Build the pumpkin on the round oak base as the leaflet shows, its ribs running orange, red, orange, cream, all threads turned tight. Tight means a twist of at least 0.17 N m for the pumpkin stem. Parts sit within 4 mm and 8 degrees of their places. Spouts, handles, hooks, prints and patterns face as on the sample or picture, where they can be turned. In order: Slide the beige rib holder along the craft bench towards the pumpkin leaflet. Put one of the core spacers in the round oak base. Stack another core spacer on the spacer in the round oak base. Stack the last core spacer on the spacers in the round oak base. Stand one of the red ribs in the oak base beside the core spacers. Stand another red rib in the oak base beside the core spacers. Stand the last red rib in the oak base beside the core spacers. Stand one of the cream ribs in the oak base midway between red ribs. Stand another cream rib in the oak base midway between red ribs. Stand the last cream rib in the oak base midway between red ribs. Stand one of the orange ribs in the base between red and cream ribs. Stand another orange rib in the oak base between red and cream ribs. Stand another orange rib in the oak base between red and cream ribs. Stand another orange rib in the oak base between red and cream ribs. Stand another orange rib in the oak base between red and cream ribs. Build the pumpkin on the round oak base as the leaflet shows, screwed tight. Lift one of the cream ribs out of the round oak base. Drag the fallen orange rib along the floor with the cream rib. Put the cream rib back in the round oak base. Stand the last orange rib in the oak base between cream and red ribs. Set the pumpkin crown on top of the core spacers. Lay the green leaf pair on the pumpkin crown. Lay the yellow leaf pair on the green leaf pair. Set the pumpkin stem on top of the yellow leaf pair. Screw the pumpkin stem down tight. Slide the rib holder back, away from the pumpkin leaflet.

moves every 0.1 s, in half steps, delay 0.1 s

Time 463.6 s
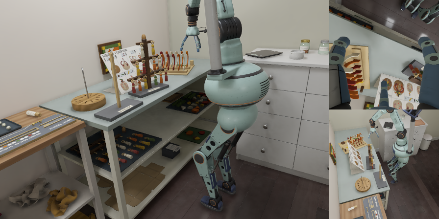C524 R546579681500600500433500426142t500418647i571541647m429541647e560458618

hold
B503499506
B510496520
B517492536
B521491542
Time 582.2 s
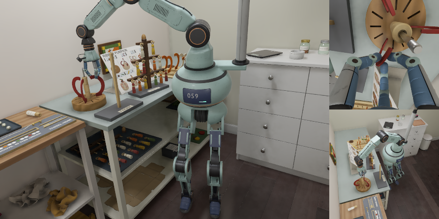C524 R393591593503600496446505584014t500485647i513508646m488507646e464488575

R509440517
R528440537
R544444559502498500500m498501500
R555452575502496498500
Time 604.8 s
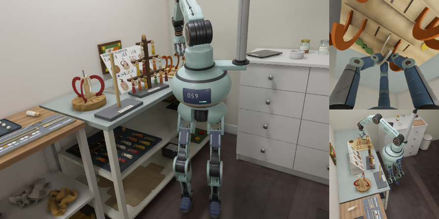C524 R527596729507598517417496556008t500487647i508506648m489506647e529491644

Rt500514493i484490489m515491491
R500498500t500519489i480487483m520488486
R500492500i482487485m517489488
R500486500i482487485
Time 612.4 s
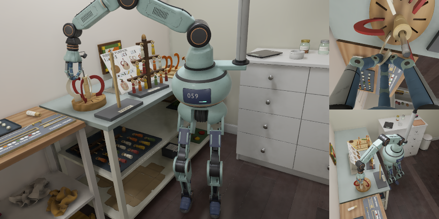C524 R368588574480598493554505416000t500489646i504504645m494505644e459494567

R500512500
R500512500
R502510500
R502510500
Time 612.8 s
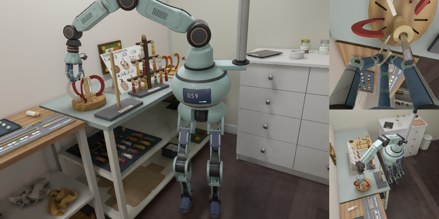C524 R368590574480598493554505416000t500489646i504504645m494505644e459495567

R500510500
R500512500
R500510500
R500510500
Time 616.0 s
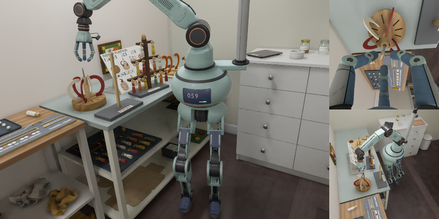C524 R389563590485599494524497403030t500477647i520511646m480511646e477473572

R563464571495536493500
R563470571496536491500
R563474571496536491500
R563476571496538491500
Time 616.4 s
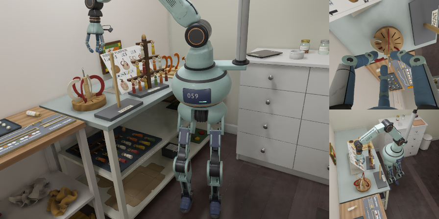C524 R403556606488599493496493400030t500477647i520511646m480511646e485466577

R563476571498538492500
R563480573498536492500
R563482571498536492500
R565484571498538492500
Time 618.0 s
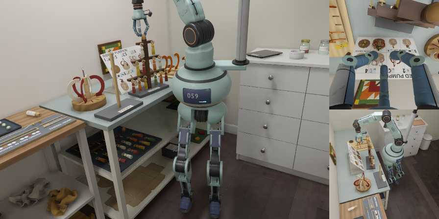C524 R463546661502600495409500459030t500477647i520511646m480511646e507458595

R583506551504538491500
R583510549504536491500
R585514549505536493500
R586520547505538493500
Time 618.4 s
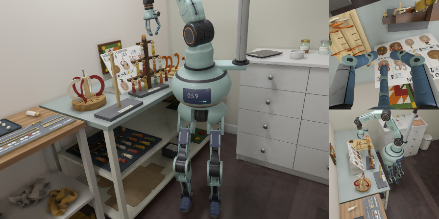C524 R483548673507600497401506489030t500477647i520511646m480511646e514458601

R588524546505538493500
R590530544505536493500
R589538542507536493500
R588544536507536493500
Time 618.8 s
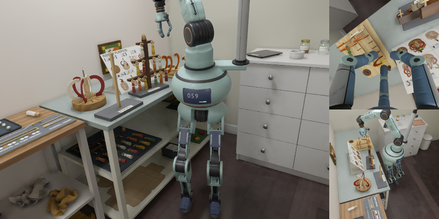C524 R503554683510599498402511517030t500477647i520511646m480511646e520460608

R588552534507534493500
R583560531507532495500
R581568527507532495500
R574572523507530495500
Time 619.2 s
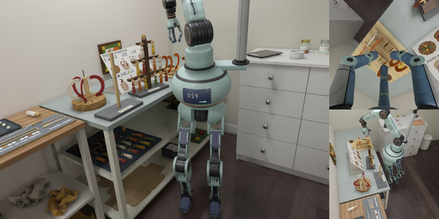C524 R519565689513599499409513539030t500477647i520511646m480511646e524462614

R565572518505524495500
R549568513503516495500
R532558506504512497500
R517546503
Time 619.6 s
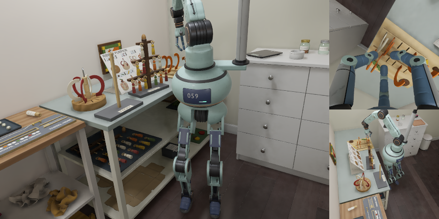C524 R532581693516599499417514554030t500477647i520511646m480511646e528467623

R506528501
hold
hold
hold
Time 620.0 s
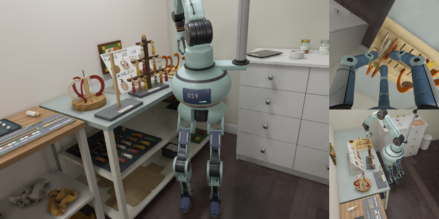C524 R533586693517599500418514555030t500477647i520511646m480511646e529470626

R500500500
R500502500
R504514497
R506526497
R506534499
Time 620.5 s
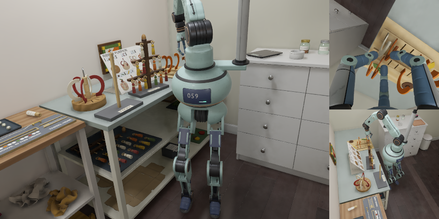C524 R534588692517599500418514555030t500477647i520511646m480511646e529470626

R506538499
R504536499
R504534501500502500500t500505500i499500502m504498500
R502516500i497499501
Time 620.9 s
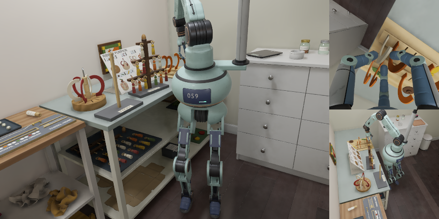C524 R535595692516599499418514555029t500477647i519511646m480511646e529473630

R500504500t500505500i496498500m504498500
Rt500505500i495497500m504498500
Rt500505500i495497500m504498500
Rt500505500i495497500m504498500
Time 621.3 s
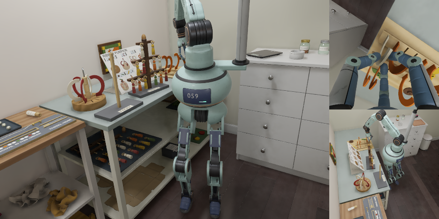C524 R535596692516599500418514556018t500484647i515508647m485509647e529474631

Rt500505500i495497500m504498500
Rt500505500i495497500m504498500
Rt500500499i499499499m504497500
Rt500500499m505497500
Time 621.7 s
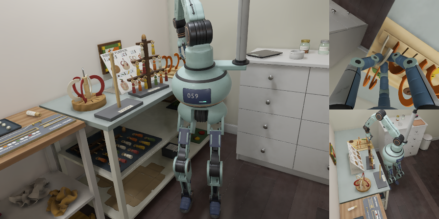C524 R535596692516599500418514556009t500488648i511506648m489507647e529474631

Rm505497500
Rm505497500
Rt500504498i496498498m505497497
Rt500511495i488493493m512492491
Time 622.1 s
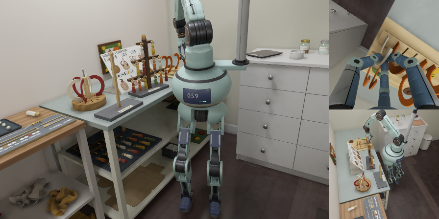C524 R535596692516599500418514556007t500487647i511506646m493505648e529474631

Rt500516491i481489488m518488485
Rt500517490i481489487m519487485
R500498500
R500492500
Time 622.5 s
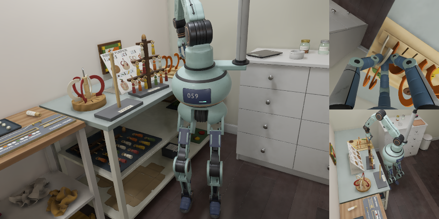C524 R535596692516599500418514556001t500489646i506504644m495504646e529474631

R500486500
R498478500
R498474500
R498474500
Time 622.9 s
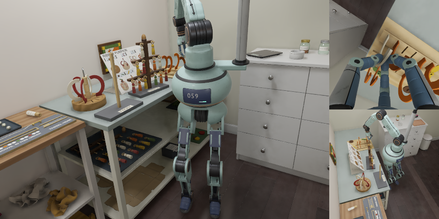C524 R534592692516599500418514556000t500489646i506504644m496504646e529472629

R500478500
R500488502
hold
R500500500
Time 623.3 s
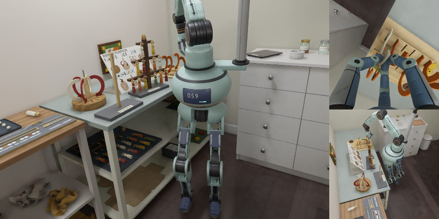C524 R535589693516599500418514556000t500489646i506504644m496504646e529471627

hold
R500498498
R499484496
R498466492
R494450477500502500500
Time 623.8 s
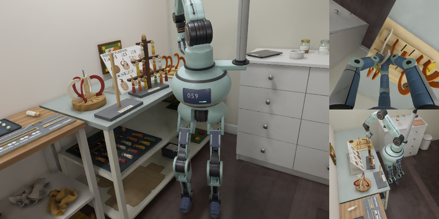C524 R534585692516599500418514556000t500489646i506504644m496504646e530469625

R488438460500504500500
R481434445500506500500
R475432434498510500500
R469436424498512500500
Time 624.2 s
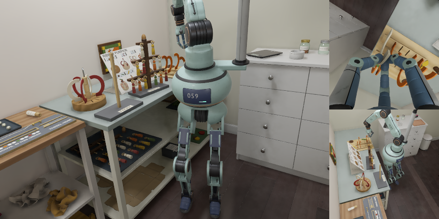C524 R531573682516599499420513559000t500489646i506504644m496504646e529462615

R466442419498514500500
R459446416498516500500
R455450415498516498500
R451456416498518498500
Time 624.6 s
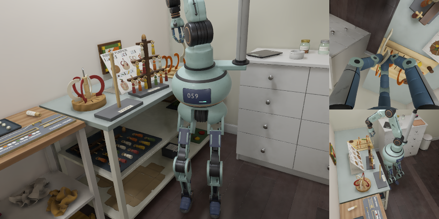C524 R523561665516599498427513567000t500489646i506504644m496504646e528453597

R447460414496520501500
R445464415496520501500
R443466415496522501500
R439470416498524498500
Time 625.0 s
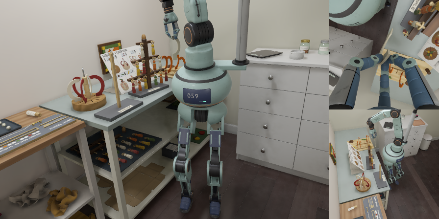C524 R510551644515599494439514578000t500489646i506504644m496504646e528448577

R435474415498524498500
R434476419498524498500
R432480419496524499500
R425482419496524499500
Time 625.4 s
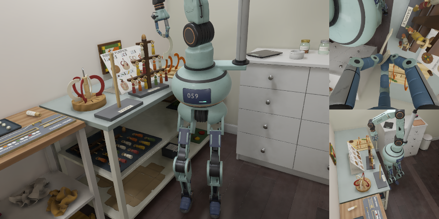C524 R498547628516598491452516586000t500489646i506504644m496504646e529448568

R422484421498526498500
R421488426500526498500
R419492430500526498500
R414496433499528496500
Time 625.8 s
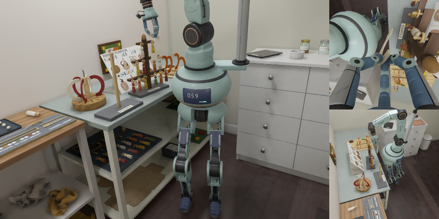C524 R480543609516598488471516594000t500489646i506504644m496504646e528448563

R410502436499528496500
R405508441499528496500
R402512447499528496500
R402516454501528494500
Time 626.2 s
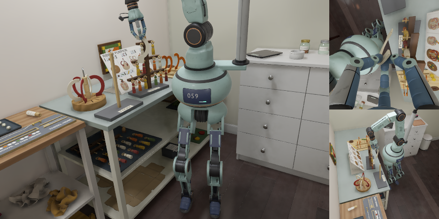C524 R463544598517597485489517598000t500489646i506504644m496504646e521449564

R398520456503528493500
R397526463503528493500
R396530467503528493500
R397534473503526495500
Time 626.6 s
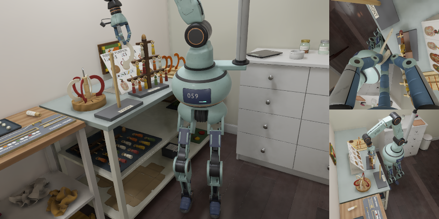C524 R441548589520597484510514598000t500489646i506504644m496504646e505454568

R395540475503526495500
R398544477505524493500
R398548477505524493500
R402552478505522495500
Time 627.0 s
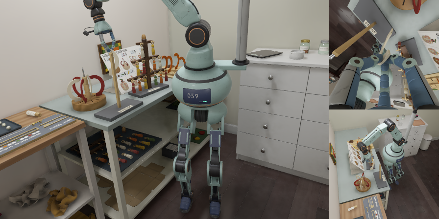C524 R420556584522596483529510595000t500489646i506504644m496504646e486465570

R406556479503520495500
R412566478503518495500
R423572480504516497500
R444574484502512500500
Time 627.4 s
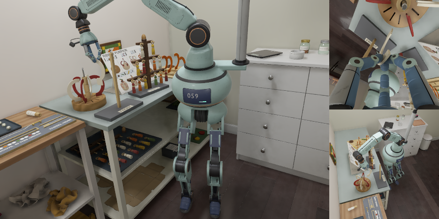C524 R399570578525595483543505590000t500489646i506504644m496504646e465487572

R466570490500508500500
R483558497
R494542499
R500522500
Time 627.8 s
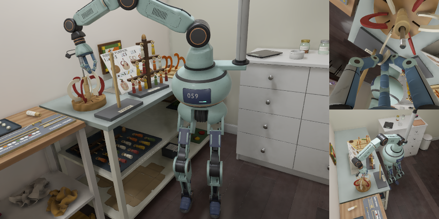C524 R394581577525595482547505588000t500489646i506504644m496504646e459495572

hold
hold
hold
hold
R500504502
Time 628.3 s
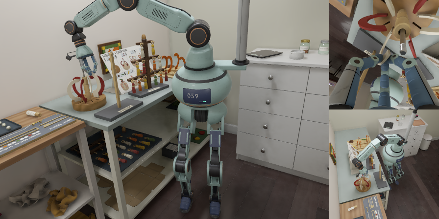C524 R394583577524595482547505588000t500489646i506504644m496504646e459495572

R500506502
R500508502
R498508502502500498500
R498510502
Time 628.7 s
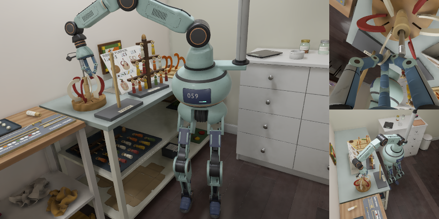C524 R394585578525595482547505588000t500489646i506504644m496504646e458496572

R500510500
R500508500
R500510500
R500510500
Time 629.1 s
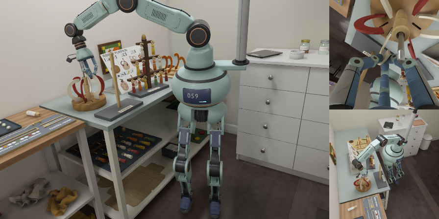C524 R394586578525595482547504588000t500489646i506504644m496504646e458497572

R500510500
R500510500
R500512500
R500512500
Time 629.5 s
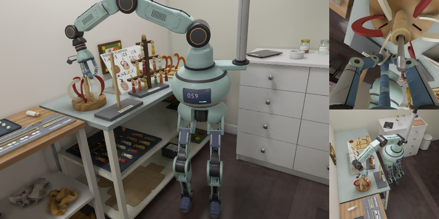C524 R394589578525595482547504588000t500489646i506504644m496504646e457499572

R500510500
R500510500
R500510502
R500512502
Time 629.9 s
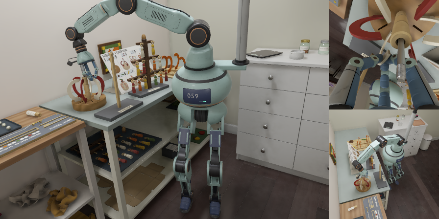C524 R394591578525595482547504588000t500489646i506504644m496504646e457499573

R500510500
R500500500t500516491
hold
hold
hold
